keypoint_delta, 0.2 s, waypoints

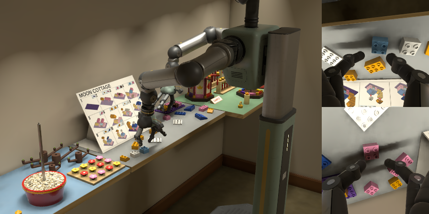R 32 760 2231, -14 98 -17, -62 -22 -76, 31, tips 0 -26 145, 23 101 130, 0 24 146, -23 103 129. L -69 768 1790, -8 99 15, -72 5 -69, 37, tips 0 28 145, 23 -102 130, 0 -27 147, -23 -102 129. Base. Camera 1603, 0 32 95, 100 0 0

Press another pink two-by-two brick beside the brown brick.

R500500500497499497503501504t500500500i500502499m500500500r500499500 L500500500503500504496500498t500500500i500500500m500500500r500500501 B500500500
